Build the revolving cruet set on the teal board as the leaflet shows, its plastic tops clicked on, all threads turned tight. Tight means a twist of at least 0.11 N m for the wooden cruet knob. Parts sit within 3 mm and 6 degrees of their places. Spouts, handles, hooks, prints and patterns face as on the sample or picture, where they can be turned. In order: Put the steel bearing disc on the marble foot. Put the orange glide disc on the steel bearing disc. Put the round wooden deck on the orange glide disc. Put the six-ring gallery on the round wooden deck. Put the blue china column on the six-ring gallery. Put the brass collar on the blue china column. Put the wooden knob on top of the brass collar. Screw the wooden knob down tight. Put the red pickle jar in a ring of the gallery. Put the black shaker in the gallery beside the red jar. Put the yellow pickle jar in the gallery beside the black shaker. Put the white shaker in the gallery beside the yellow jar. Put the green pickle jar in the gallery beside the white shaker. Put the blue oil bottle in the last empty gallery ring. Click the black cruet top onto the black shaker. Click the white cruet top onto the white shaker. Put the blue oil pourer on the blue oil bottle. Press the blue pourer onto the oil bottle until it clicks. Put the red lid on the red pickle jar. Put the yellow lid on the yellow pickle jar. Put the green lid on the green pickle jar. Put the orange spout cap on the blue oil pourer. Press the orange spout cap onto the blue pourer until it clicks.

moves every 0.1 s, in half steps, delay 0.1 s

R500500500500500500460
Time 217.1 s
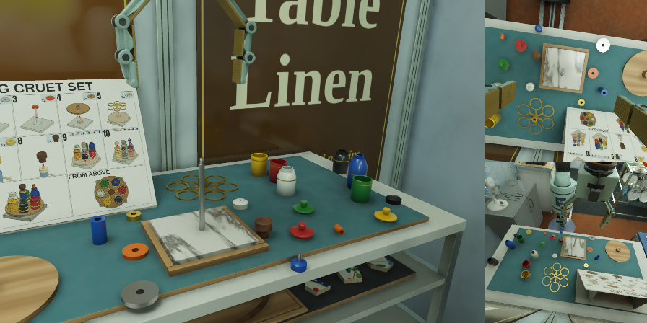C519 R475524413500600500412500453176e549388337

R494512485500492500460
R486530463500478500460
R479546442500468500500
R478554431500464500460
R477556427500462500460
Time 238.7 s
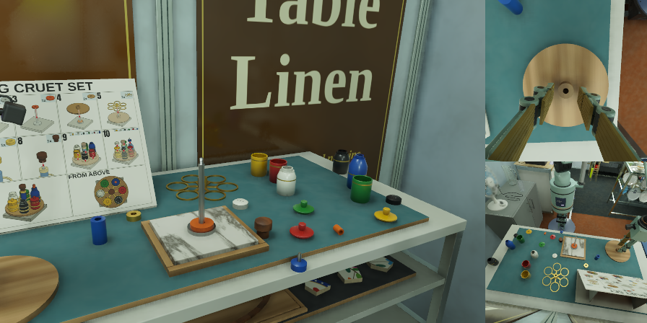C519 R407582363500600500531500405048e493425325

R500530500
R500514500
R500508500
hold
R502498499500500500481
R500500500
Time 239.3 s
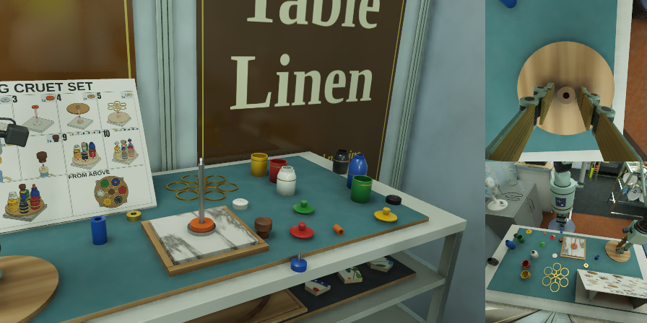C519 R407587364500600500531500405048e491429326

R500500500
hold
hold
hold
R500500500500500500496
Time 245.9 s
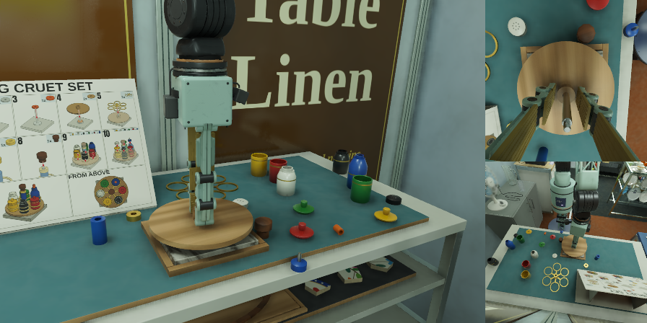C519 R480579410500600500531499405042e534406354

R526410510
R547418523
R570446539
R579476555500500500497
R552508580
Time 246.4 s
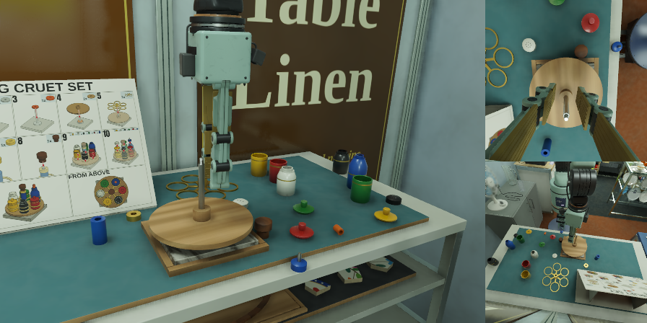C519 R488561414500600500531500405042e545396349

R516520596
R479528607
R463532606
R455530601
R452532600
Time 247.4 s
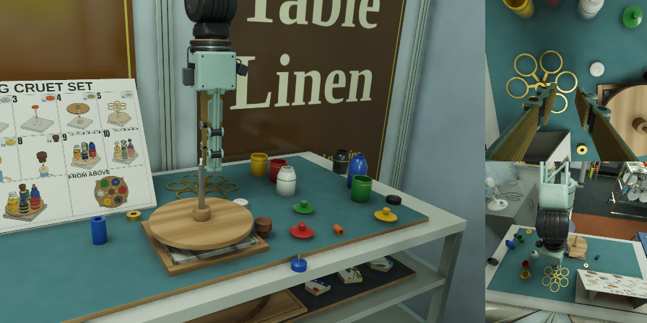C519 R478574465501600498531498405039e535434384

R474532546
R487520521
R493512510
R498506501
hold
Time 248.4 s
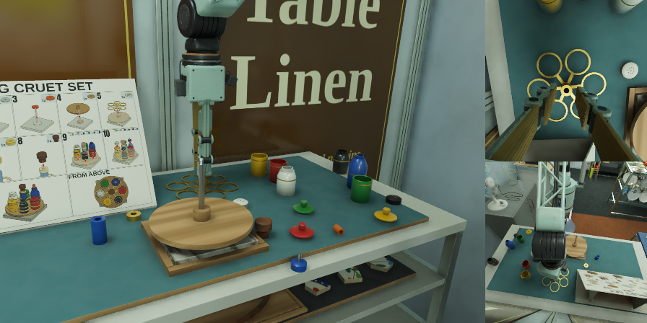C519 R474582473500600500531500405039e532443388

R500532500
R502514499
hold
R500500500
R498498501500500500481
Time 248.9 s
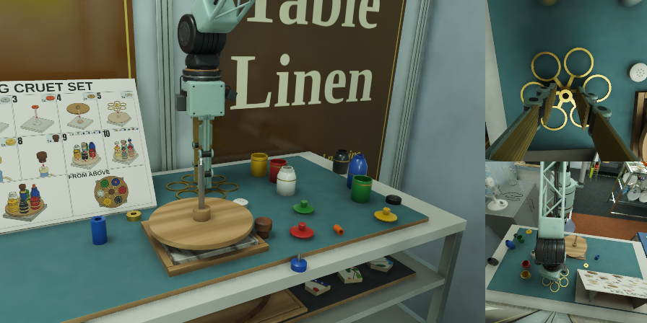C519 R474588473500600500531500405039e532445389

hold
hold
hold
hold
hold
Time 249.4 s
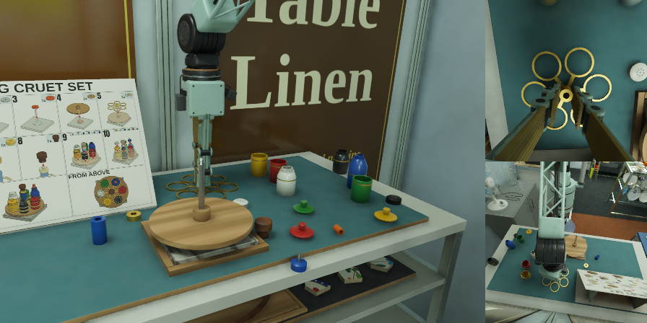C519 R473588473500600500531500405023e532445389

hold
hold
R501470497500508500500
R500438491500514500500
R502408475500518500500
R504404459500520500500
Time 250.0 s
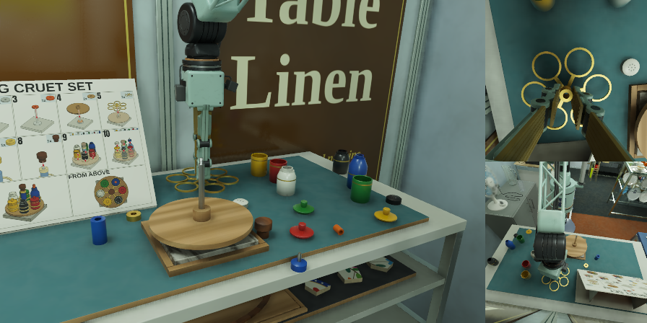C519 R474580472500600500525500403023e533441387

R505404447497520499500
R505404441497518499500
R505412437497518499500
R505416432497516499500
R507420425497518497500
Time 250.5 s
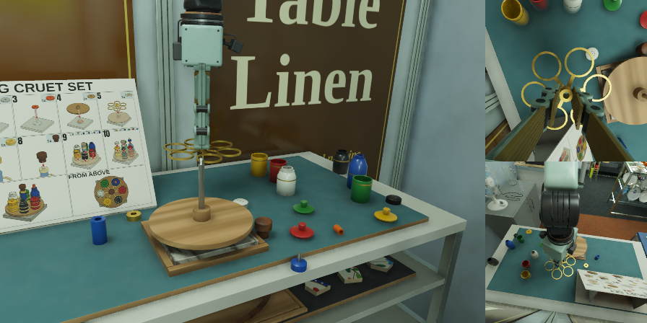C519 R475557458499600502508502400023e538420374

R506428419497518497500
R506442410497520497500
R508456405496522500500
R510476398496520500500
R510490393495518498500
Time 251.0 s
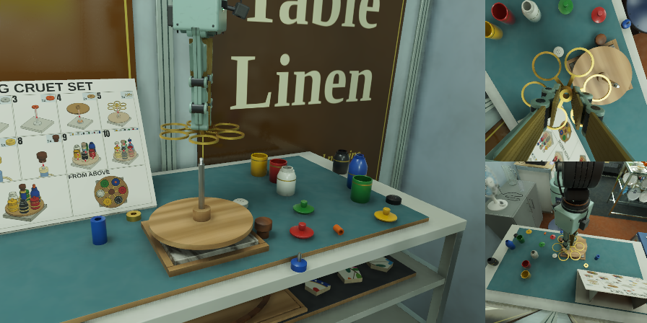C519 R477542436499600502490502400023e543402357

R509500391497518497500
R508506398497518497500
R508512422496518500500
R504516450496516500500
R503514477495510498500
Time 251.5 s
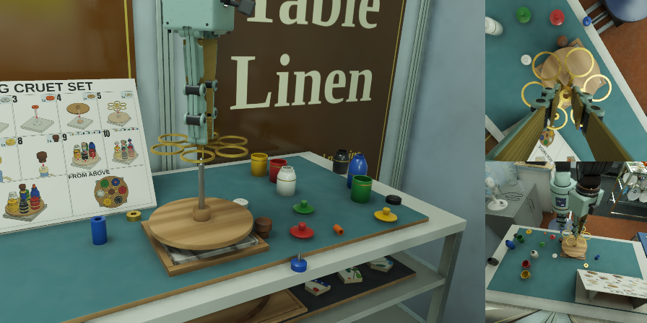C519 R479543412499600502474502403023e546391341

R499508494
hold
hold
R500500500501500502500
hold
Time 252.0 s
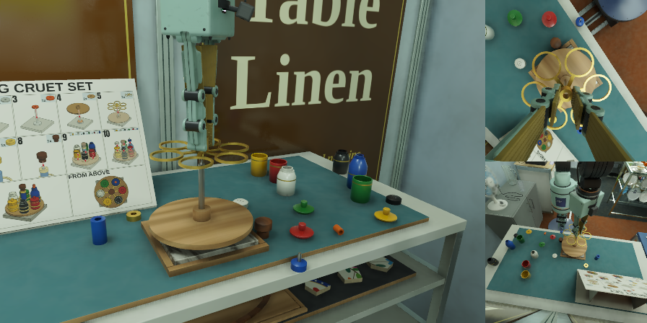C519 R480545410500600500472500404023e546391342

hold
R502508499
R501516497
R499522498
R500520500
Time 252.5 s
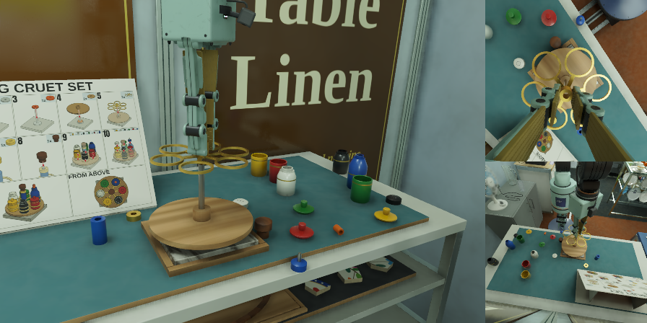C519 R480548410500600500472500404023e545392342

R500520500
R500516500
R500508500
hold
R500498500
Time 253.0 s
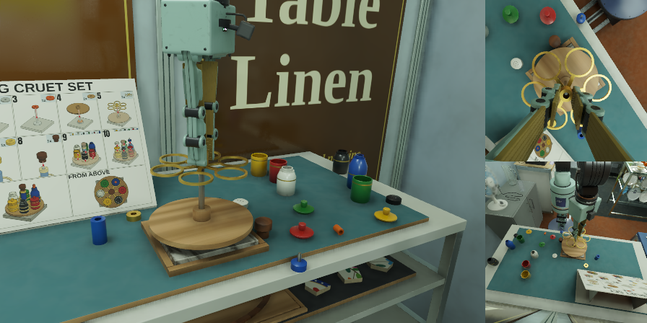C519 R480552410500600500472500404023e544394344

hold
R500504500
R500530500
R500562500
R500584500
R500584500
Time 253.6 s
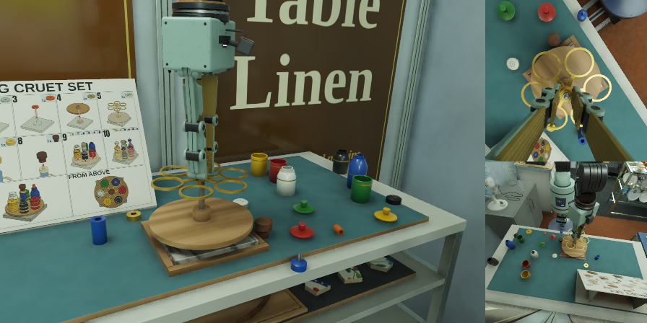C519 R480560410500600500472500404023e542396346

R500560500
R500536500
R502514499
R502508499500500500510
R500502500500500500509
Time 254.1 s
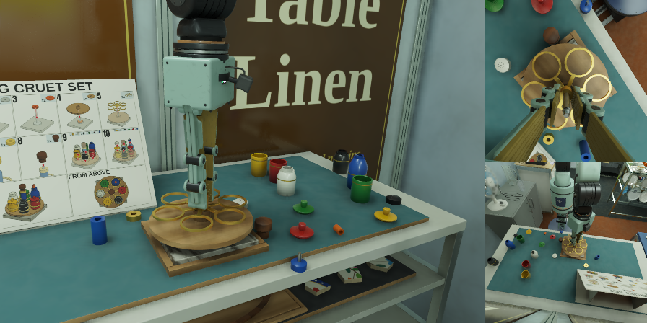C519 R480572410500600500472500404023e536402351

hold
hold
hold
hold
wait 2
R500466500
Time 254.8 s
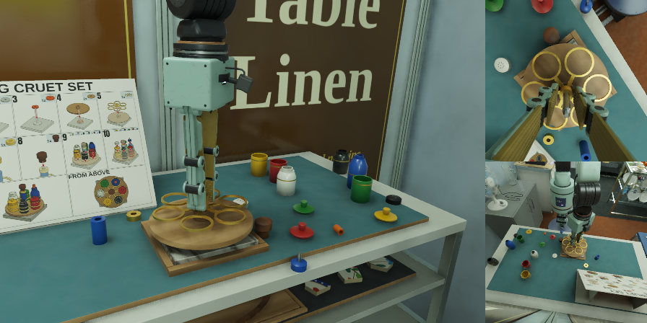C519 R480572410500600500472500404032e536403351

R500428500
R501396497
R497392499500502500500
R481402497497510499500
R461422495497520499509
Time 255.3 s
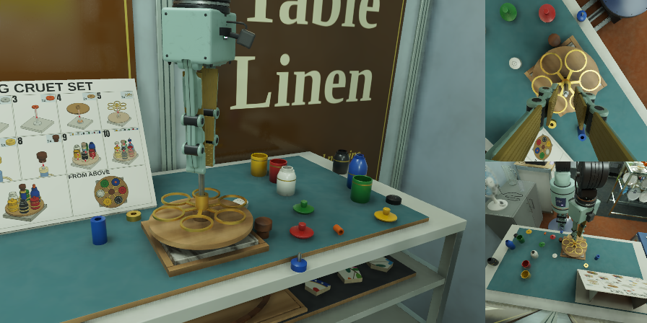C519 R479552410499600501471500404032e543394344

R432478495499524498500
R414532492499524498500
R402566490499522498500
R401568489500522500500
R403564488501522502500
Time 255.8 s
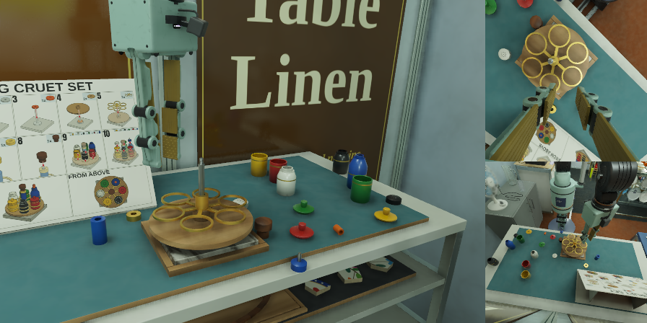C519 R460553408501600500452500412041e534399343

R403568488502522504500
R404570490502520504500
R410568489502520504500
R431560493502518504500
R459550496502514504500
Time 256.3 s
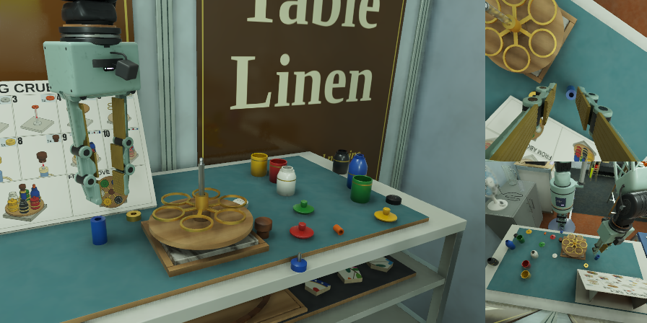C519 R437569405502600499437501423041e515416346

R482528499
R494514501
R500504500
hold
hold
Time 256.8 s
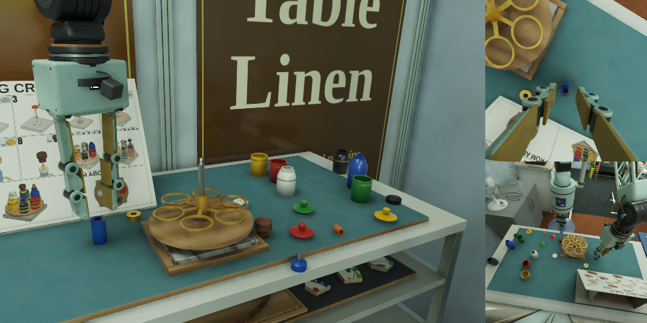C519 R433575404501600500433501426041e510421347

hold
R501526502
R501548502
R501554502
R500536500
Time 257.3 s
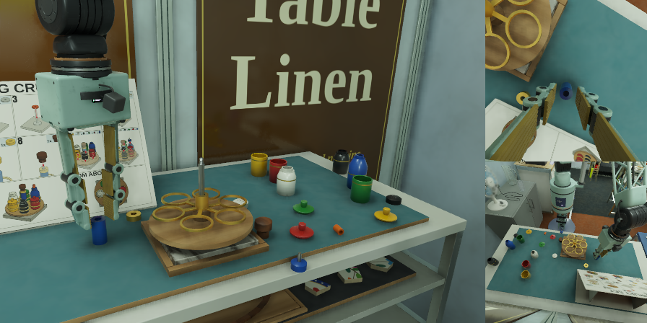C519 R433581404501600500433500426041e509424348

R500516500
hold
R500498500
R500498500501500502481
hold
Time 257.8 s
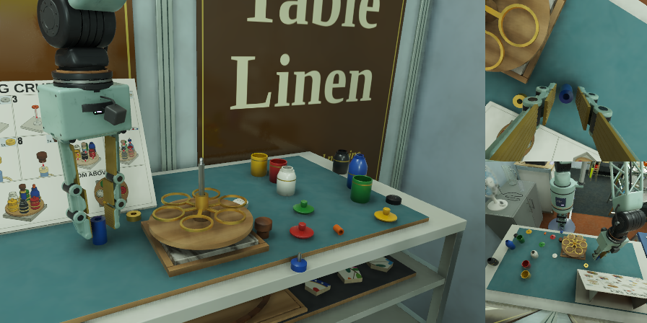C519 R433584404500600500433500425041e507426350

hold
hold
R500502500
hold
R500502500500500500496
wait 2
R500466500
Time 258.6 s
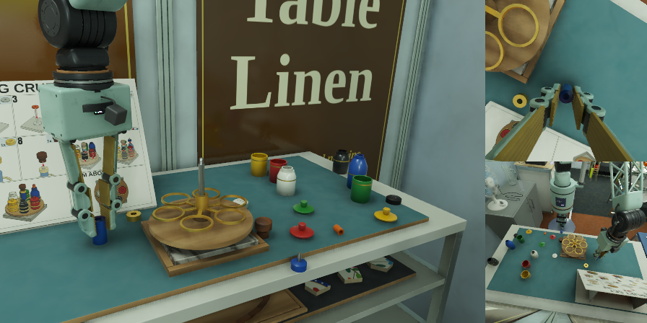C519 R433584404500600501433500426024e508426349

R503430501
R513396501
R523390503
R539392505
R553398505
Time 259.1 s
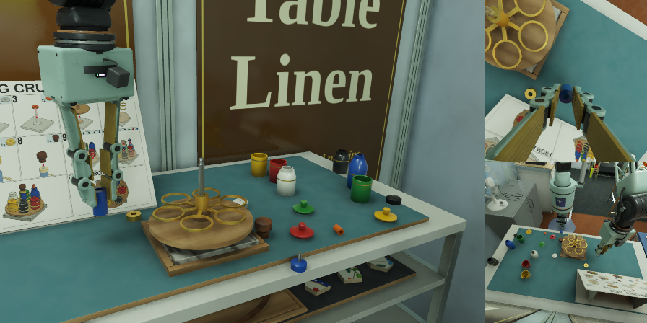C519 R436567405499600501433500425024e515415345

R573414507
R587426510
R603444512
R608458512
R612468512
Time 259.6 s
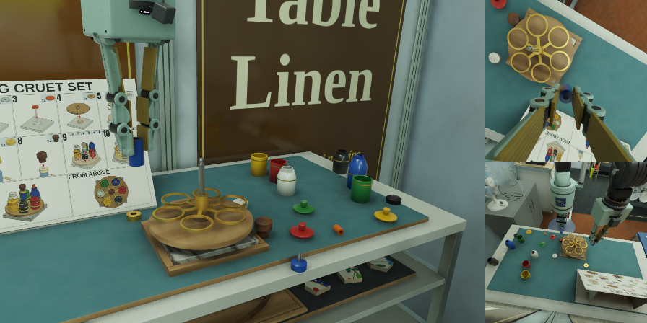C519 R455545407498600501433500425024e532399341

R610472513
R589488509
R561500506
R530508504
R510508502
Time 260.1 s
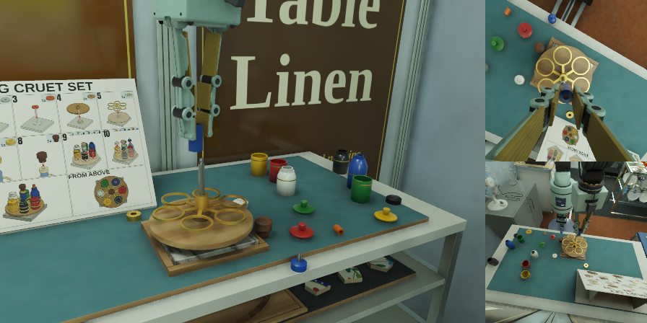C519 R479540410498600500433499426024e548389339

hold
hold
hold
R500510500
R500520500
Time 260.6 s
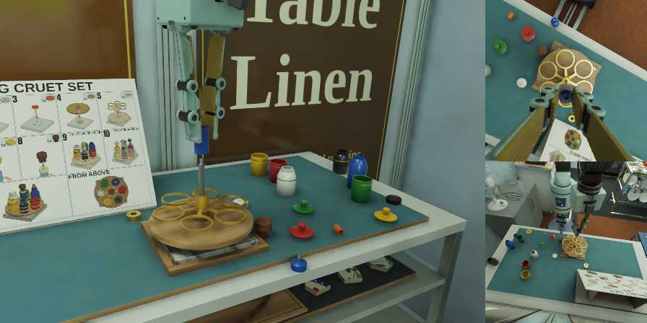C519 R480541410500600500433500425024e547390340

R500524500
R500520500
R500518500
R500518500
R499512498
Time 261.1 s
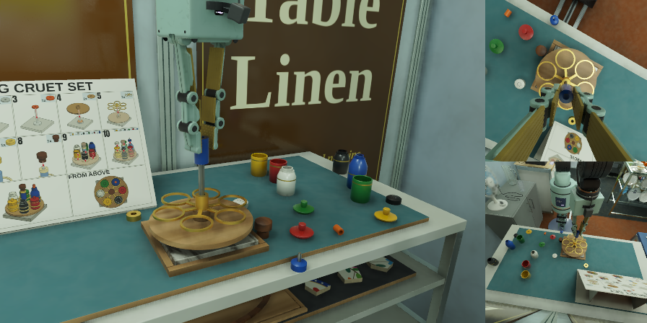C519 R480546410500600500433500426024e546391342

hold
hold
hold
R500522500
R500546500
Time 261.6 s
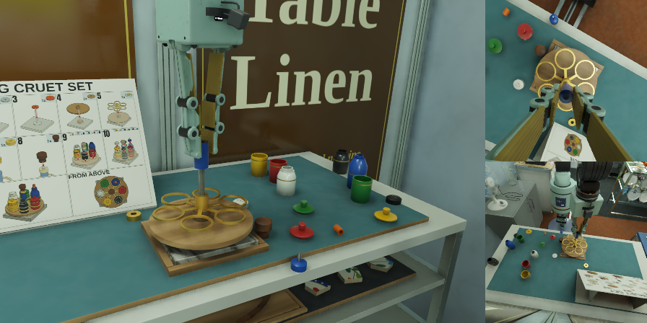C519 R480548410500600500433500426024e545392342

R500560500
R500552500
R502536499
R500524500
R500510500
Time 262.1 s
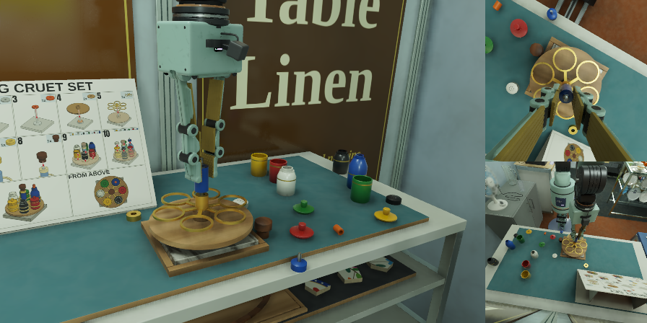C519 R480561410500600500433500426024e541397347

R500504500500502500510
R500502500500502500509
R500502500500500500500
hold
hold
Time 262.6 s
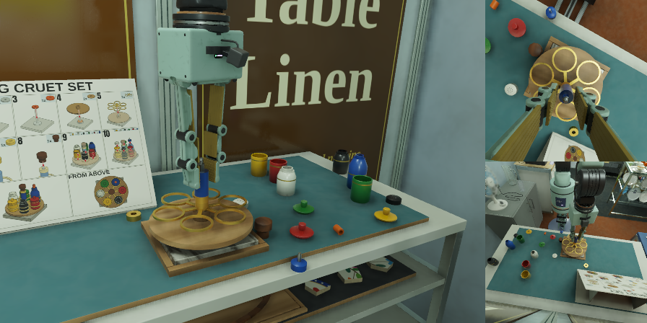C519 R480562410500600500433500426034e540397347

hold
R500470500
R500438500
R498408501
R491412504500500500511
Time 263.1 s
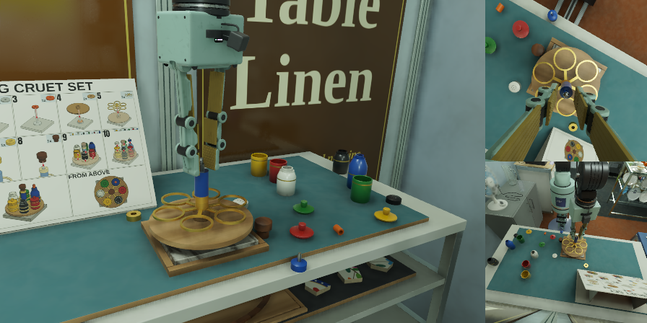C519 R480553410500600501433500426034e542395345

R464456518
R439510531
R424558540
R426570537
R432574534
